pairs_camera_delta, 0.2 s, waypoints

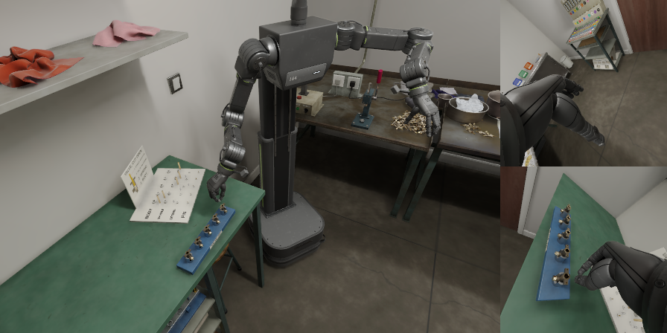R -123 129 1088, 6 77 64, -82 40 -40, 0, tips 13 32 104, 13 47 105, 5 37 60, -8 34 53, -18 33 48. L 612 -142 1000, 6 77 64, -44 -55 71, 81, tips 13 10 103, 18 -89 104, 3 -90 105, -11 -90 102, -24 -88 86. Base. Camera 880, -6 -77 -64

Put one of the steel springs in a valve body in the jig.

R: position x=+10 y=+6 z=-9 rotation rx=-0.1 ry=-0.8 rz=-0.7 thumb thumb_x=+0 thumb_y=+2 thumb_z=-1 index index_x=+0 index_y=-2 index_z=-1 middle middle_x=+0 middle_y=+0 middle_z=+0 ring ring_x=+0 ring_y=+0 ring_z=+1 little little_x=+0 little_y=+0 little_z=+1 | L: position x=+0 y=-1 z=+0 rotation rx=-0.1 ry=+0.0 rz=+0.0 | base forward=+0 left=+0 turn_left=+0.0
